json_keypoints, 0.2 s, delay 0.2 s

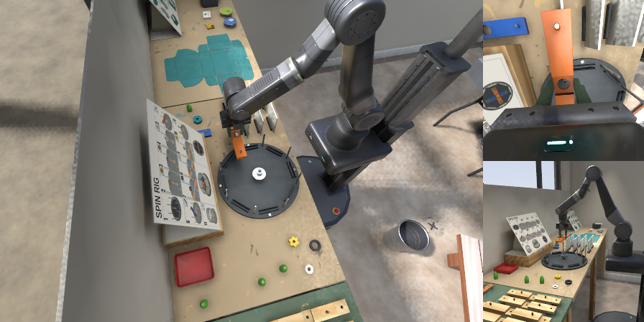R 529 -118 147, 0 0 -100, -100 8 0, 39. Base. Camera 692 405 917, -17 -45 -88, -95 31 2
{"arm": {"points": [528.4, -117.7, 267.0, 558.2, -120.1, 147.1, 499.2, -115.2, 147.0]}, "base": [0.0, 0.0, 0.000]}

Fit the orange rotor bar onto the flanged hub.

{"arm": {"points": [499.9, -27.2, 266.9, 523.3, -28.6, 146.9, 476.9, -24.8, 146.9]}, "base": [0.0, -0.1, 0.000]}
